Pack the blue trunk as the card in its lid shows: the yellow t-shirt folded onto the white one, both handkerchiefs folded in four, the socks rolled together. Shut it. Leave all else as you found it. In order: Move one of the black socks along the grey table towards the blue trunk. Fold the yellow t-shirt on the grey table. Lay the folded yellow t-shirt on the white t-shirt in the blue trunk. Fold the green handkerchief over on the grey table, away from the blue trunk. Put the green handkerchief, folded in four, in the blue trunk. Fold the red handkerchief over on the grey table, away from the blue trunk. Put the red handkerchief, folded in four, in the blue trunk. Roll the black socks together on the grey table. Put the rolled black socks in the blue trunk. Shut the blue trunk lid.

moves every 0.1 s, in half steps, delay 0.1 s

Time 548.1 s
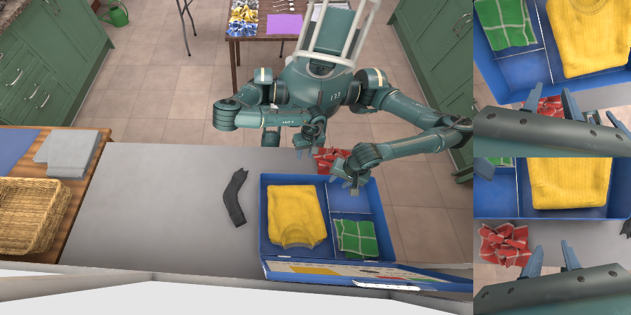C563 R565701352503598480402500482035e490630354 L587694320500600500409500542038e660642341

R523502500 L494498508500480500497
hold
L500498500
L498498499500500500500
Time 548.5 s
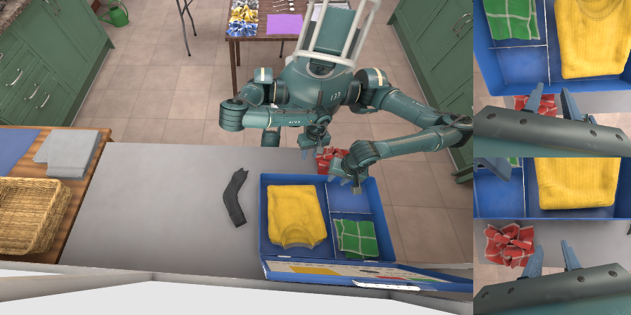C563 R568701352504598480402500482035e494629353 L586694321500600500406500534035e660641341

hold
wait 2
B496501499
B484502495
B468505491
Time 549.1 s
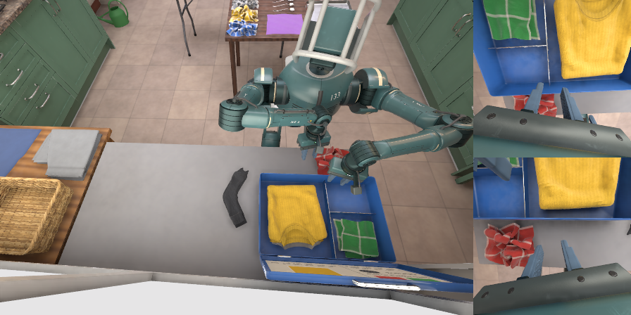C563 R568701352504598480402500482035e493629353 L586694321500600500406500534035e659641342

R500498503 B456507487
B452508486
B459507488
B474504493
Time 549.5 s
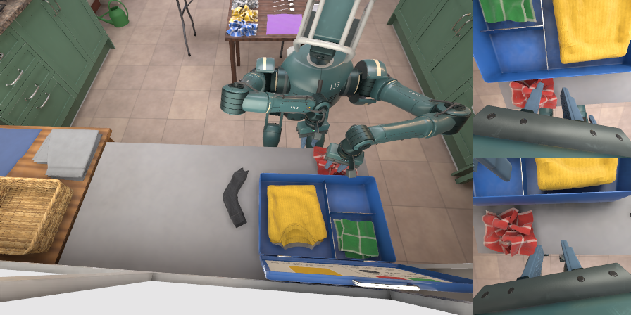C563 R569701369503598480401500485035e495630372 L586694337500600500407500537035e660641354

B490502496
R498502496500500500500 B498505495
B498512490
B493520483
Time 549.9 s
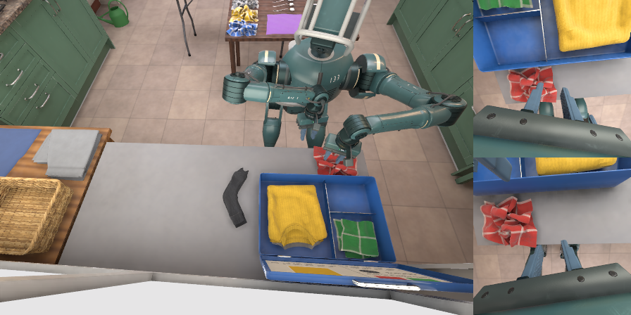C563 R570701376503598480401500487035e496629380 L586694343500600499408500539035e661641360

B489526477
L502500501 B487531473
B487534470
B486535469
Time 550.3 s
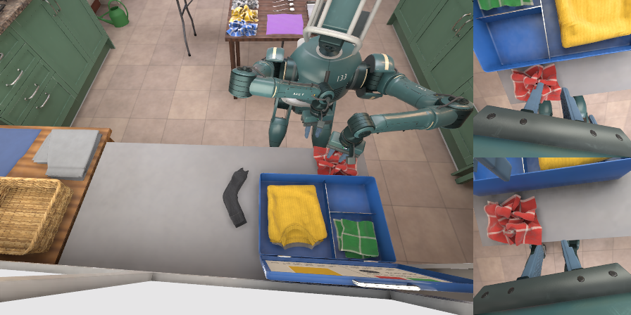C563 R576701379502598479400500493035e502629388 L591694346500600500410500544035e666641358

B486534470
B487532472
B489528475
B491523479
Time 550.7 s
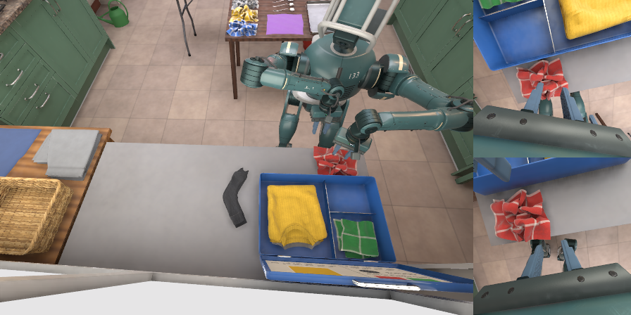C563 R585701383500598479400500502035e512629399 L597694349500600500414500552035e673641354

R500500500 B493516485
B496509492
hold
hold
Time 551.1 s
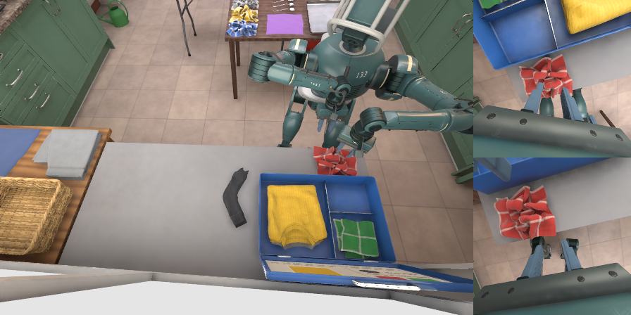C563 R590701385499598479400500507035e518629404 L600694351500600500417500556035e676641352

hold
hold
hold
R502512494 L494518495500488500500
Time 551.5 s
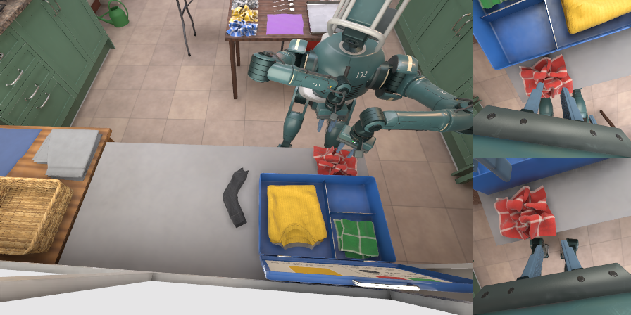C563 R590701385499598479400500507035e518629404 L600694351500600500417500556035e676641352

R505524491 L487534490500476500500
R506530489 L486544489501472498500
R507528488 L486544489500472500500
R506528489 L486542489500470500500
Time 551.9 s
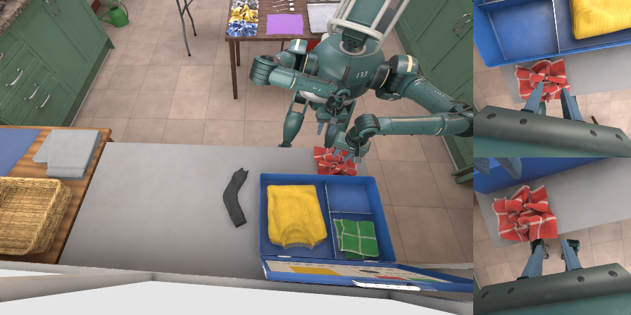C563 R591706383499598479400500507035e520632401 L597702349500600500408500540035e673644351

R506530489 L484542488500470500497
R507530488 L484542488500472500500
R507528488 L485544491500472500500
R506528489 L486542489500470500500
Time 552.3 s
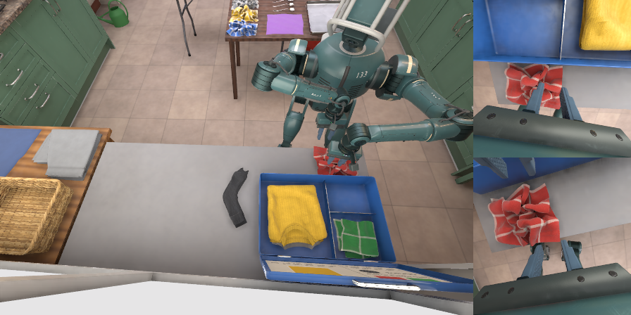C563 R593712381499598479400500507035e522635398 L594711346500600500402500519032e670648350

R505530491 L486542489502472501500
R503532492 L491540493500484500500
R502534494 L496538495500494500500
R500534497e507512491 L500538500
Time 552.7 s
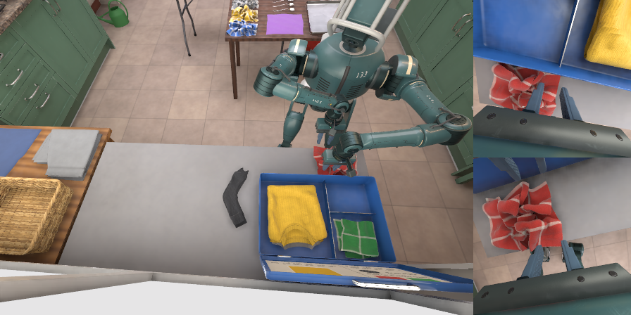C563 R593718379499598479400500507035e523638396 L592718345500600500400500506032e667651349

R500536497 L500538500
R500536497 L500538500
R498534499 L501536498
R500520500 L501522498
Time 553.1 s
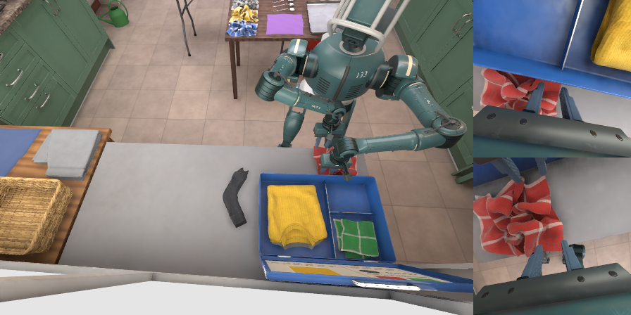C563 R593726378499598479400500507035e525642394 L592726345500600500400500506032e667655348

L500508500
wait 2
R500500500
hold
L500498500
hold
L500498500
hold
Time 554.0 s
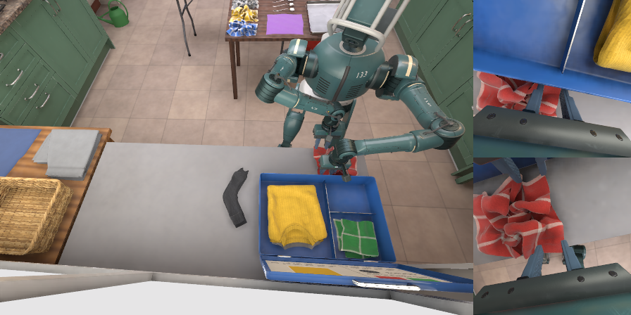C563 R593727378499598479400500507035e525643393 L592728345500600500400500506032e666656348

hold
R499508502 L499508502
R499516502 L497518500
R500520503 L497524500
R499520502 L498524499
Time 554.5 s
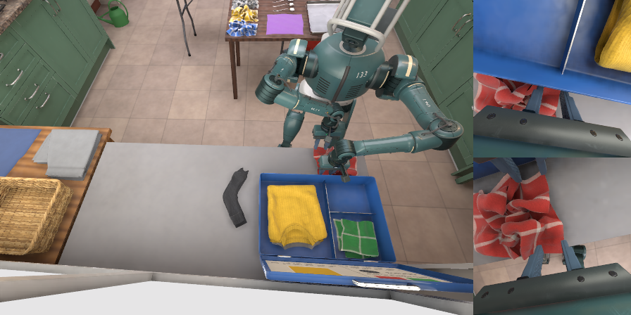C563 R593729379499598479400500507035e525644392 L592730345500600500400500506032e666657348

R498520503 L500524500
R498518503 L500520500
L498512499
R500504500500498500500
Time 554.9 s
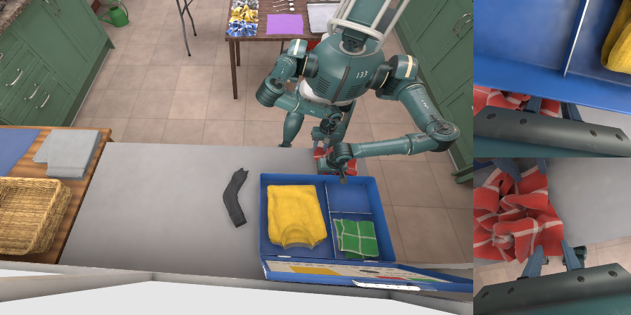C563 R593733379499598479400500507035e526647391 L592735345500600500400500506032e665659347

hold
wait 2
R500502500 L502504501
R500504500 L502506501
R500506500 L500508500
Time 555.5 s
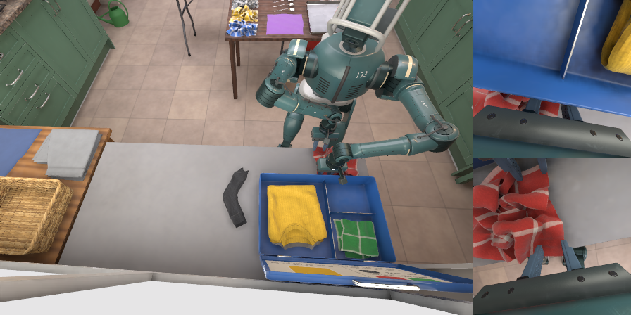C563 R593734379499598479400500506035e526647391 L592735345500600500400500506032e665660347

R500506497 L500508500
R500506497 L500508500
R500506500 L500508500
R500506500 L500508500
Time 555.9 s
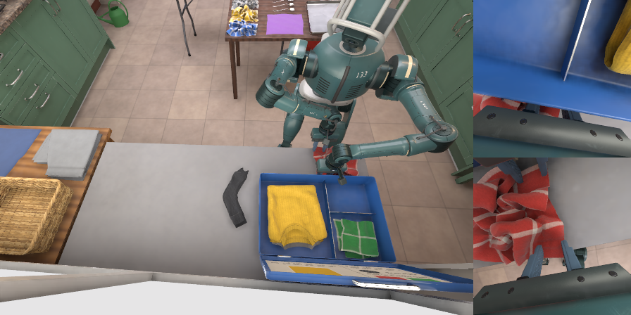C563 R593735379499598479400500506035e526648391 L592737345500600500400500506032e665661347

R500506500 L500510500
R500508500
L500508500
R500506500
R500506500500500500494 L500506500502500501495
hold
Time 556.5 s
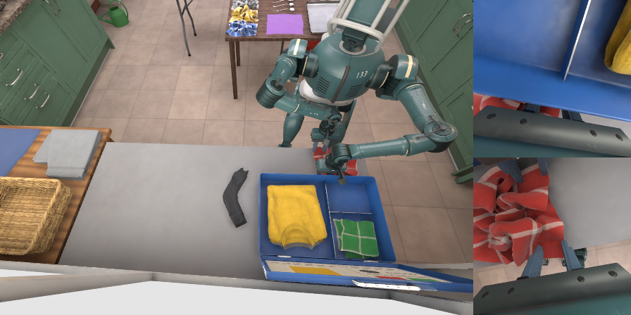C563 R593735379499598479400500506035e526648391 L592737345501600500400501506032e664661347

hold
L500508500
R500506500501500498494 L500508500499500502495
hold
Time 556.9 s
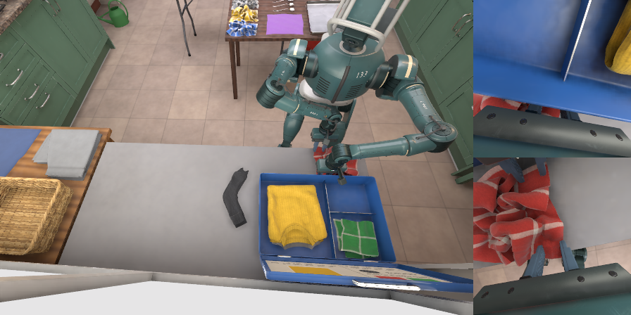C563 R593735379499598479400500506025e526648391 L592737345501600500400501506023e665661347

L500506500
L500506500502500501500
R500506500500500500495 L500508500502500501496
hold
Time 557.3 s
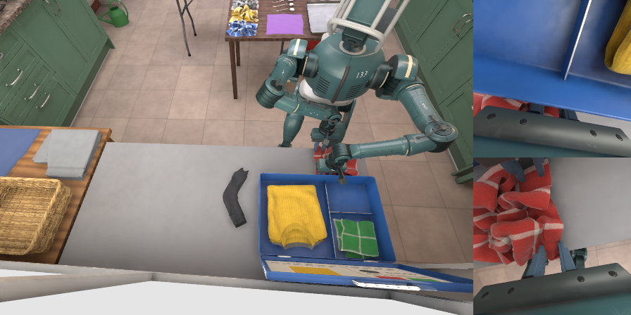C563 R593735379499598479400500506024e526648391 L592737345500600499400500506023e665661347

hold
hold
R500504500500500500494 L500506500502500501495
R500506500
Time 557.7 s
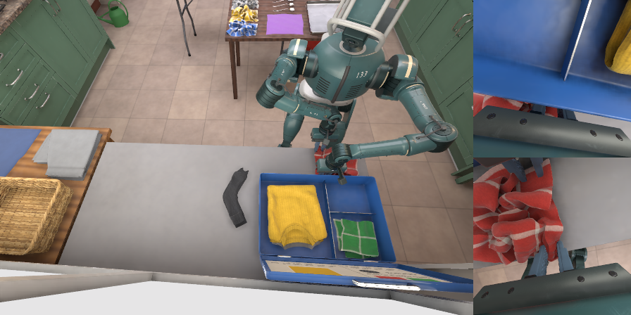C563 R593735379499598479400500506015e526648391 L592737345500600499400500506015e665661347

L500508500
hold
R500506500503500500493 L500508500500500500493
R500506500503500500493 L500508500500500500493
R498506499500500500500
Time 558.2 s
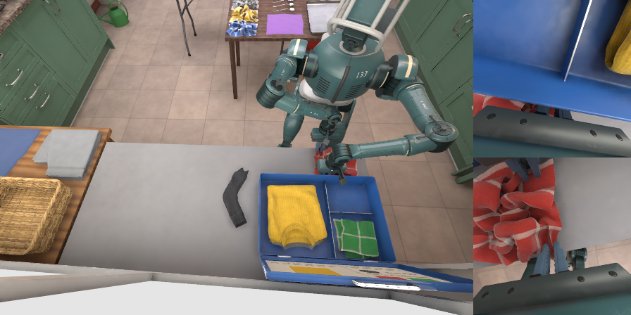C563 R593735379499598479400500506005e526648391 L592737345500600500400500506005e665661347

L500508500502500501495
hold
hold
hold
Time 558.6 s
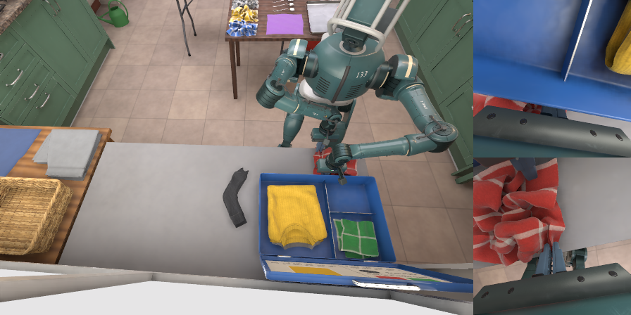C563 R593735379499598479400500506004e526648391 L592737345500600500400500506000e665661347

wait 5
L500506500
hold
R498508499 L498508499
hold
R498506499
hold
hold
hold
L500506500
hold
L500508500
hold
R498506499500500500495
hold
hold
hold
hold
L500506500
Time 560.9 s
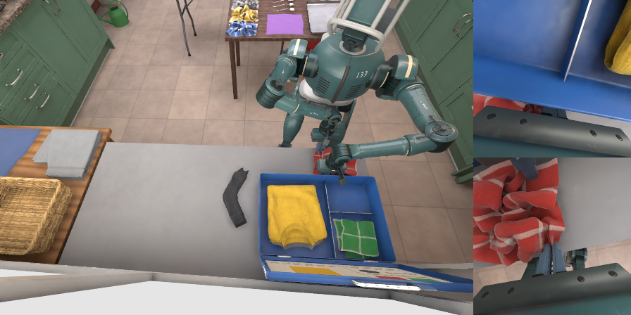C563 R593735379499598479400500506003e526648391 L592737345500600500400500506000e665661347

R497508500
L500508500
R499506502
hold
hold
R497508500
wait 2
L499488502
L498470503501502498511
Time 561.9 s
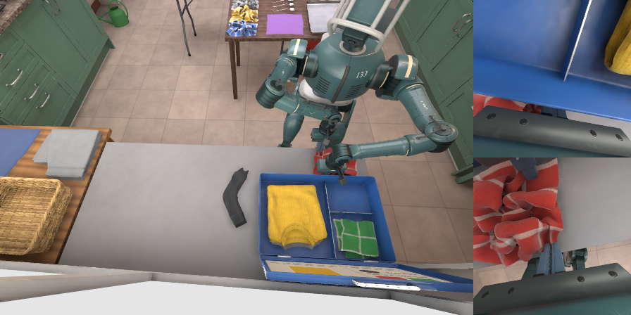C563 R593735379499598479400500506002e526648391 L592737345500600500400500506000e665660347

L494458505
L488456509500500500523
L488456509
L487456510502500501518
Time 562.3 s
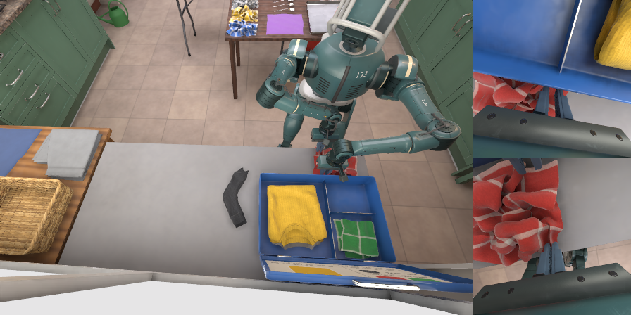C563 R593735379499598479400500506002e526648391 L591729346500600500400500507017e665657348

L485456509
L485460509
L491476505
hold
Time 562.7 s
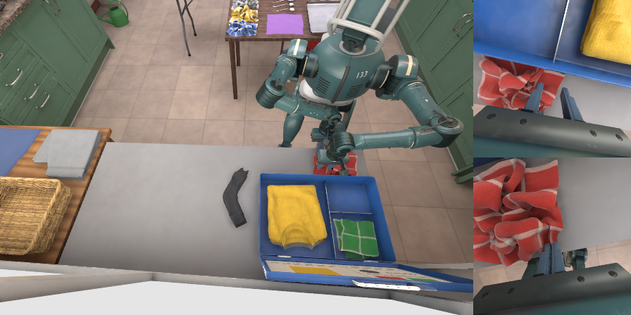C563 R593735379499598479400500506002e526648391 L588720348500600500400500507035e663653348

L500500500
hold
L501504498
L498524496
L496548495
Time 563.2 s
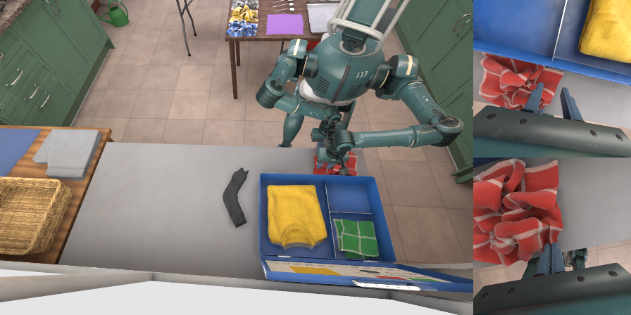C563 R593735379499598479400500506002e526648391 L587720348500600501400500507035e663653348

L496560495
L496558495
L497544498
L498530499
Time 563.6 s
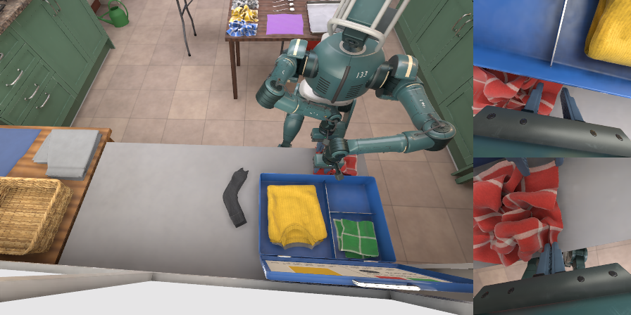C563 R593735379499598479400500506002e526648391 L587731347500600501400500507035e661658348

L501522498
L501520498
hold
L498504499
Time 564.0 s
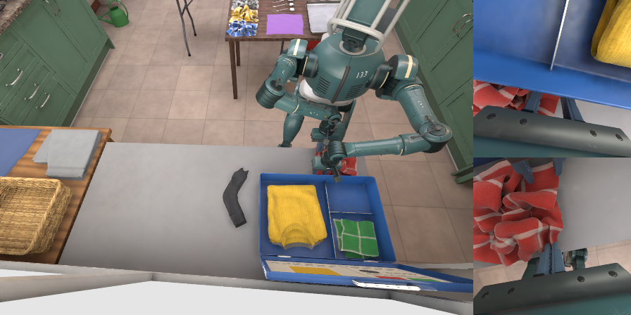C563 R593735379499598479400500506002e526648391 L587736347500600501400500507035e661661347

hold
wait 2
L500504500
L500508500
L500510500
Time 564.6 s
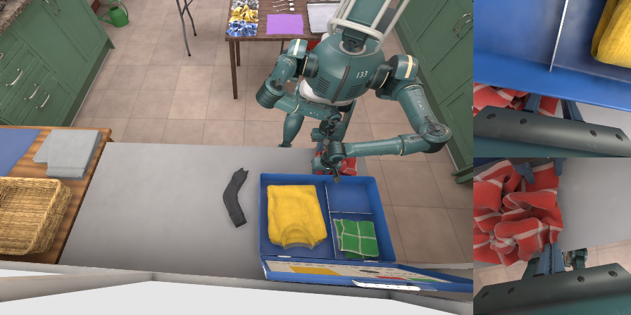C563 R593735379499598479400500506002e526648391 L587736347500600501400500507035e660662347

L500510500
L500510500498500499497
L500512500500500500509
L500510500
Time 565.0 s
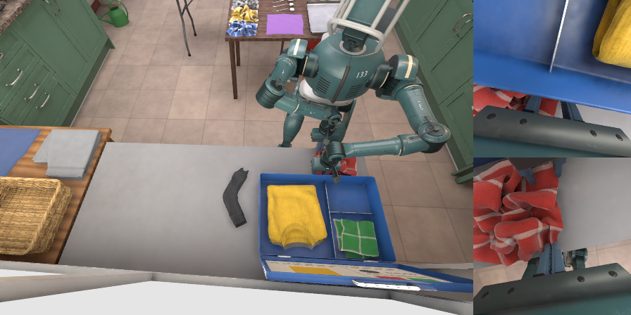C563 R593735379499598479400500506002e526648391 L587737347500600500400500507032e660662347

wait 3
L502508501
L502508501500500500495
hold
hold
